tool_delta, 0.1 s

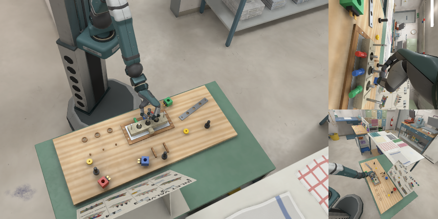R 27 1176 690, -18 70 -69, 93 -12 -35, 0, tips 17 35 106, 19 53 107, 7 44 68. Base. Camera 1264, 7 84 54, 100 -8 0

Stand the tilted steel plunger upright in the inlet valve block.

R506499506499498499500t500502499i500498499m500500500
